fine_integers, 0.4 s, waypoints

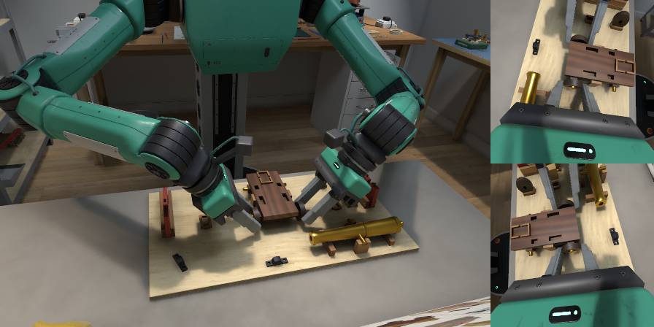R 636 -133 35, 4 63 -78, 100 -6 1, 37. L 642 -23 33, -4 -61 -79, -100 6 0, 37. Base. Camera 1054 -293 462, -78 27 -57, 30 95 5
63553,-13261,3461,-18918,-17823,-6742,3655,64245,-2254,3301,17780,-18937,6061,3651,0,0,0

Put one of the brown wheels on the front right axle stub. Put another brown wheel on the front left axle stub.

63562,-13207,3453,-18922,-17820,-6740,4835,64239,-2292,3298,17781,-18935,6062,5151,-22,-4,-4
